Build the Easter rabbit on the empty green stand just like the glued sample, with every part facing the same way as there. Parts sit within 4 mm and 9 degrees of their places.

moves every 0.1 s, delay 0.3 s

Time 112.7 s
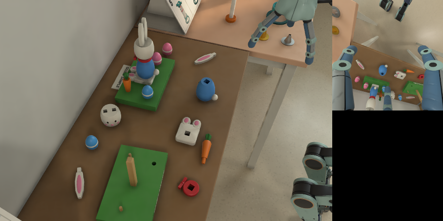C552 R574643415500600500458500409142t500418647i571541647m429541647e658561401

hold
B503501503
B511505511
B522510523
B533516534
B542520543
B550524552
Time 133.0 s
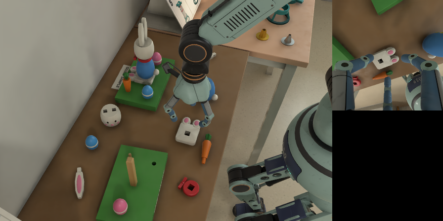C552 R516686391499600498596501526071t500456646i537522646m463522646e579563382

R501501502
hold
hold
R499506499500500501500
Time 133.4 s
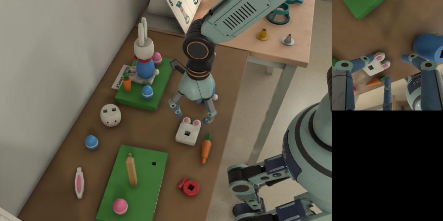C552 R519690396500600498598501520071t500456646i537522646m463522646e577564384

R498512498501500501500
R498516499501500501500
R499518499
R500514500
R500508500
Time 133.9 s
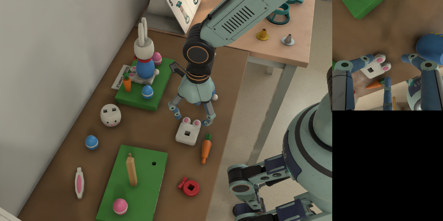C552 R518693396499600498598501520071t500456646i537522646m463522646e575565384

hold
R500501500
hold
hold
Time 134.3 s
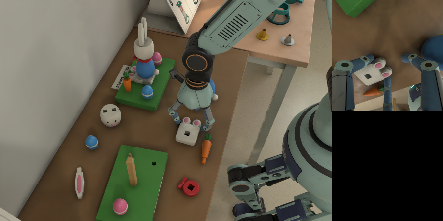C552 R518698396499600498598502520071t500456646i537522646m463522646e571567385

hold
Rt500512500i490494500m510494500
hold
Rt500505500i497498500m503498500
Rt500504498i496498498m507494497
Rt500510496i489494496m515488494
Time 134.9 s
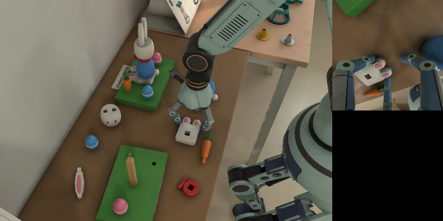C552 R518698396498600498598502520062t500461647i533519646m466520647e571567385

Rt500516495i483490493m521485492
Rt500516495i487492495m518485493
Rt500520494i490494496m518481492
Rt500520494i495497499m515479493
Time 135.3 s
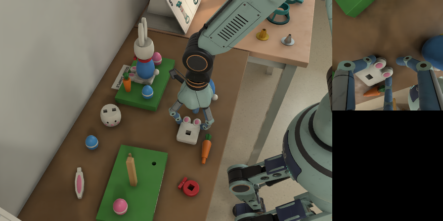C552 R518698396498600498598502520052t500462646i523514644m470522646e571567385

Rm514477493
hold
R500496500500499500500t500519495m514475492
R500489499500498500500
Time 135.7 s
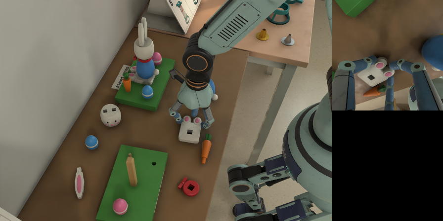C552 R518698396498600498598502520041t500463646i511506639m473524645e571567385

R499483498500492500500
R498481496500481501500
R497483494501473501500m514475491
R496486491501469500500
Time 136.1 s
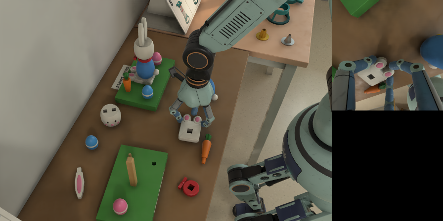C552 R518695395498600498597502523041t500463646i511506639m473523646e572566385

R495487490500468500500m513474492
R494488489500468501500
R495489488500469501500
R495490487500469500500
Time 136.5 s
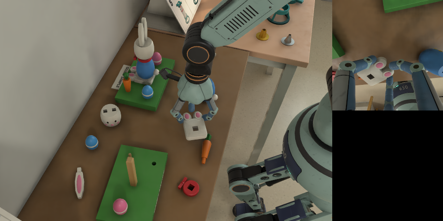C552 R516688392498600499580502560041t500463647i511506639m472522646e577564383

R494490488501468500500
R493490488501468501500
R494490487500468500500
R494491487500469500500
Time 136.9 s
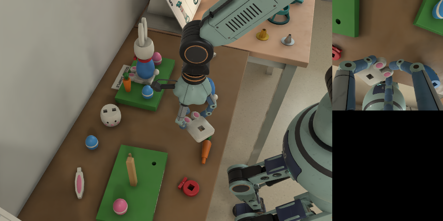C552 R514683387498600499543502590041t500463647i511506639m470521646e580563382

R494491487500468500500t501520494m514474491
R494491487500468501500
R494491487500469501500
R494491487501469500500
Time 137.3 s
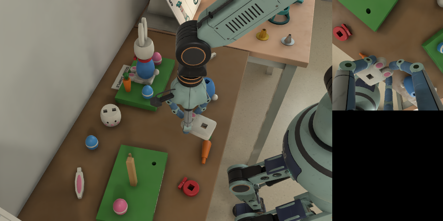C552 R511679382498600499496501600041t500463647i511506639m470521646e581563381

R493491486501468500500
R494491486500468500500
R493491487500468500500
R494491487500468500500
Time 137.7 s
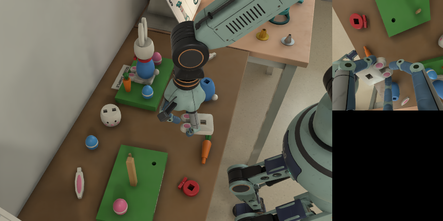C552 R509675376498600500450499587042t500462647i511506639m469520647e581562380

R493492486500468500500
R494492486501468500500
R493491487501469501500
R494491487500469501500
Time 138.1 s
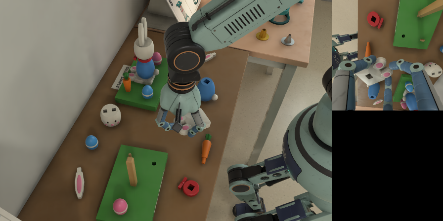C552 R506671370498600499416499554042t500462647i511506639m469520647e581563379

R494492487500468500500
R494492486501468500500
R493491486501468500500
R493492487501469500500
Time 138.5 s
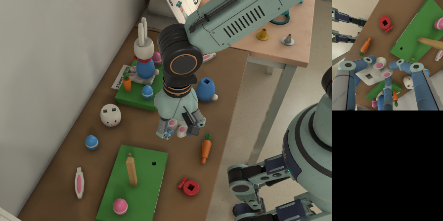C552 R503668364497600499400497509042t500462647i511506639m469520647e580563378

R493492486501468500500
R494492486501468500500
R494492486500468500500
R493492487500469500500
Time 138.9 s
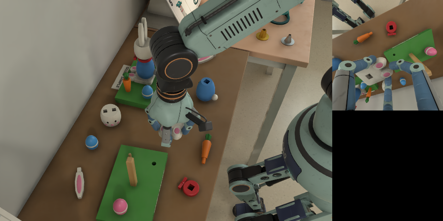C552 R500664358498600500408498462042t500463647i511506639m468520647e578564377

R493492486501468500500
R494492486501468501500
R494492486501468501500
R494493486501468500500
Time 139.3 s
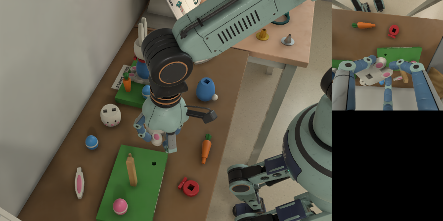C552 R497660352498600500436499423042t500463647i511506639m468520647e576564375

R493494486501469500500
R492494485501468500500
R494497487501471500500
R495502489501473500500
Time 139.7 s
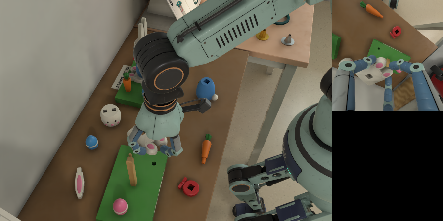C552 R495657346497600501480500402042t500463647i511506639m468520647e574565374

R496505493500479500500
R498507497500487500500
R500506499500493501500
R500503500500497501500
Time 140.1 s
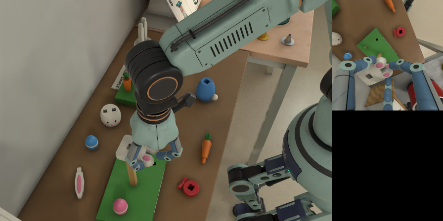C552 R492657341497600501522502402042t500463647i511506639m468520647e571567371

hold
hold
hold
R500501500500501499500
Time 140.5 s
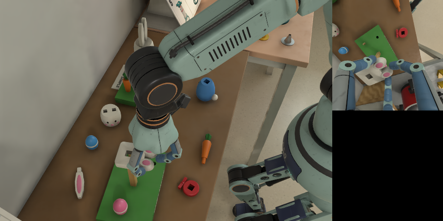C552 R492659340496600501531502405042t500463647i511506639m468520647e570568371

R500503499500502499500
R500505499501502499500
R500506500
R500506500
R500506500
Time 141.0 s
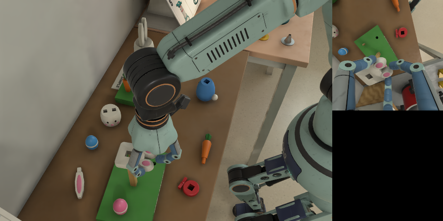C552 R492660340497600501529502404042t500463647i511506639m468520647e569568371

R500504500
R499502500
hold
R500500500
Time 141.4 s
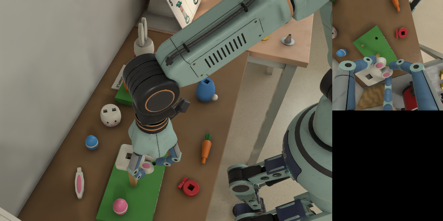C552 R492662340498600502529502404042t500463647i511506639m468520647e568569370

hold
R500501500499500499500
R500502499499500498500
R500505499499501497500
R500509500499500496500
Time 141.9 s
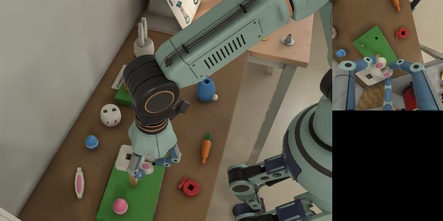C552 R492663340498600501529502404042t500463647i511506639m468520647e568569370

R500513500499500496500
R500516500
R500518500
R500519500
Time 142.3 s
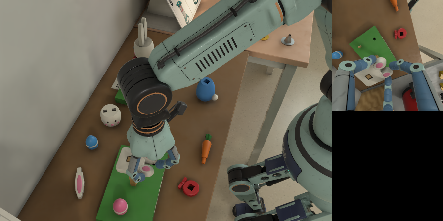C552 R492666340503600500529499404042t500462647i511506639m468520647e565570369

R500520500
R500520500
R501520500
R500518500
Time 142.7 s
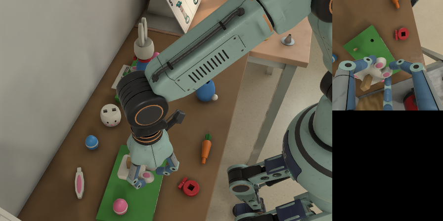C552 R491674340504600499529498404042t500463647i511506639m467519647e562572368

R500516500
R501514500
R501511500500500501500
R501507500500500502500
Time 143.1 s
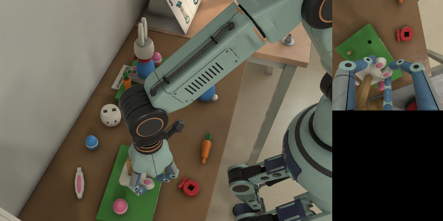C552 R491682340504600499529498404042t500463647i511506639m467519647e559575367

R500504500
hold
hold
hold
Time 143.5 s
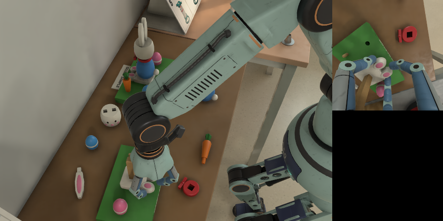C552 R491686340502600499529499404043t500462647i511506639m467519647e558576367

R501501500501500501500
R501503500501500502500
R501504499501500502500
R501505499
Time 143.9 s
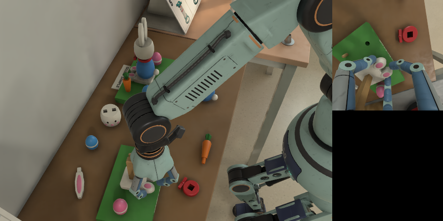C552 R491687340502600500529499404043t500463647i511506639m467519647e557576367

R501506500500500502500
R501506500500500502500
R501505500
R501506500501500501500
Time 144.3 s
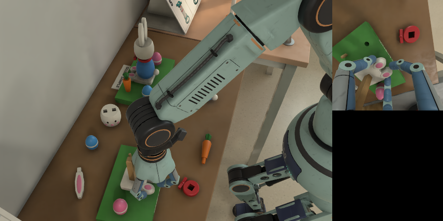C552 R492689340500600501529501404043t500462647i511506639m467519647e558576366

R501507499
R500499500500500499500
R500498500
hold
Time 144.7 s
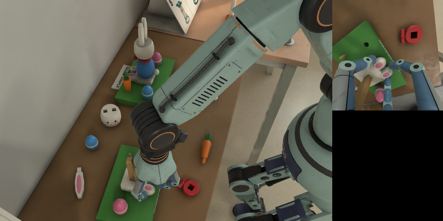C552 R492690340497600502529502404043t500462647i511506639m468519646e558576366

hold
hold
hold
R501501500
R501503499500500501500
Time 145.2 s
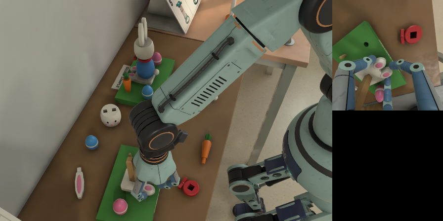C552 R492690340498600501529502404043t500462647i511506639m467519647e558576366

R501504499
R501505499
R501506499
R500499500
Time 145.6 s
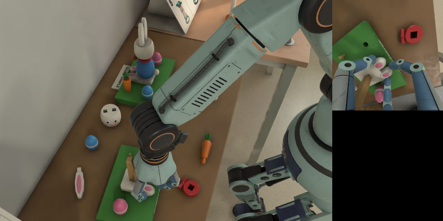C552 R492691340497600501529502404043t500462647i511506639m467518647e558576366

hold
hold
hold
R501500500
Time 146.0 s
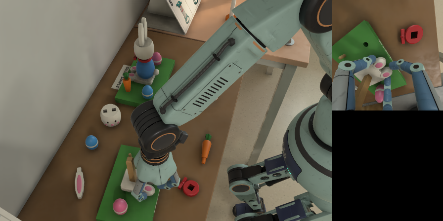C552 R492690340497600501529502404043t500462647i511506639m467519647e558576366

hold
R501500499t501514496m514485494
R501499499t500504499m504495499
R501498500t500499500i501501500m499501500
Rt500497500i503502500m497501500
R500498500t500495500i507504502m496502500
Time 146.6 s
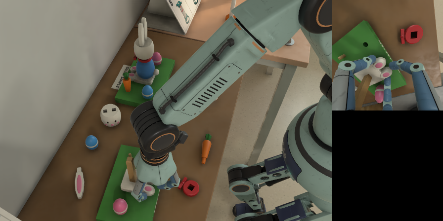C552 R492691339497600501529502404043t500462647i511506639m467519647e558576366

R500493500t500486500i525514506m488507500
R500484500499501500500t500490500i526515506m492505500
R501470500499504500500t500496500i521512504m496503500
R500458500500506500500t500502500i511507502
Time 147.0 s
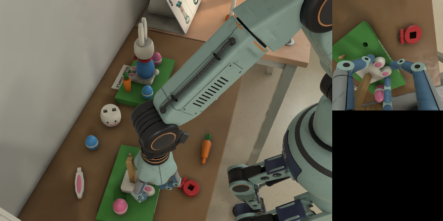C552 R492690339497600501529502404050t500458647i514508640m464520647e558576366

R497451502500508500500i506503501
R492451506500509499500
R483458513500509499500i502501500
R473466520500509499500
